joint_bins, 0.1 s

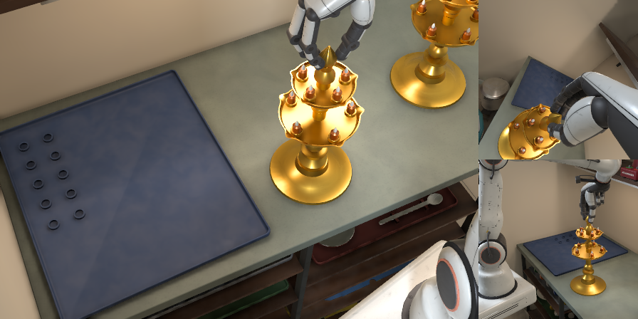R joints 28 2 102 8 97 -129, 501 -89 363, -1 0 -100, 44 90 -1, 22, tips 21 45 176, 34 88 178, 9 89 178, -15 60 80, -31 59 72. Torso joints 525. Base. Camera -40 506 1182, 46 -34 -82, -60 -80 -1

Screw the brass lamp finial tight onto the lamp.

128 117 139 136 106 159 13 128 128 128 128 128 128 128 128 128 128 128 128 128 128 128 128 128 128 128
